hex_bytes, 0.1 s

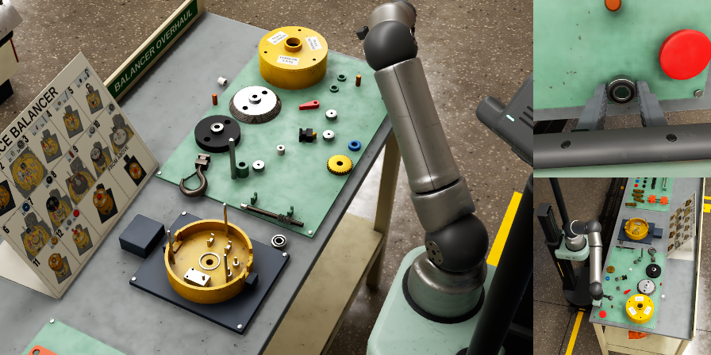R 289 1287 1458, 0 100 0, 46 0 89, 32. Camera 2236, -1 74 67, 100 1 0

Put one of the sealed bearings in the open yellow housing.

8047E47CD800800800FFF
